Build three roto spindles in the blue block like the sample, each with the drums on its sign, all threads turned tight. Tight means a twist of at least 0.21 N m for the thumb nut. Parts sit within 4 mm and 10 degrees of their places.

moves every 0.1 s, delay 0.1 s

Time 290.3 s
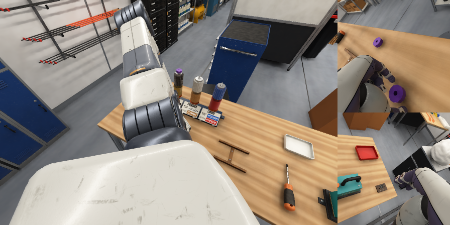C550 R645549225500600500598500520096t515488623i521606624m504606625r487607622l472604602e597539150 L514659340500600500449500586031t515485624i515421625m507457574r490460566l478461560e476535368 E579549

hold
Lt500495500
Lt500496500i500504500
Lt500496500i500504500
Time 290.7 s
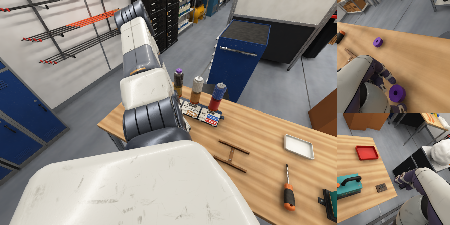C550 R645549225500600500598500520096t515488623i521606624m504606625r487607622l472604602e597539150 L514658340500600500449500586024t515480624i515426625m507457574r490460566l478461560e476535368 E579549

Lt500496500i500504500
Lt500496500i500504500
Lt500496500i500504500
Lt500496500i500504500
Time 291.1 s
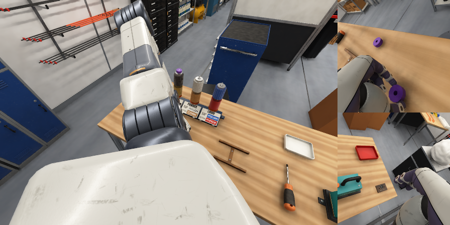C550 R645549225500600500598500520096t515488623i521606624m504606625r487607622l472604602e597539150 L514658340500600500449500586018t515476625i515430625m507457574r490460566l478461560e476535368 E579549

Lt500495500i500504500
Lt500497499
Lt501489497i502511497m500500498r500500498l501500498
Lt501482494i503519494m500500497r500500497
Lt501480494i503521493m500500497l501499497
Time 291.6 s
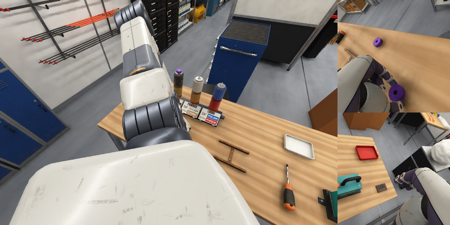C550 R645549225500600500598500520096t515488623i521606624m504606625r487607622l472604602e597539150 L514658341500600500449500586013t516473624i515433625m507457573r490460565l479461559e476535368 E579549

Lt501479493m500500497r500500497
L500497500t502479494m500500497r500500497l501500497
L501492501500499500500m500500497l500500498
L503481507500497500500t502480494m500500497r500500497l500500498
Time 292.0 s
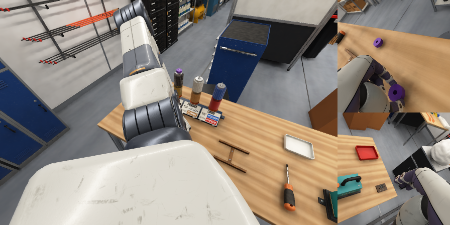C550 R645549225500600500598500520096t515488623i521606624m504606625r487607622l472604602e597539150 L514658341500600500448500586012t515472624i515434625m507457569r491460561l479460556e476534367 E579549

L506471514500493500500m500500497l500500498
L510464524500489500500m500500497r500499497l500499498
L513461532500485500500
L515460537500483500500m500499498l500499498
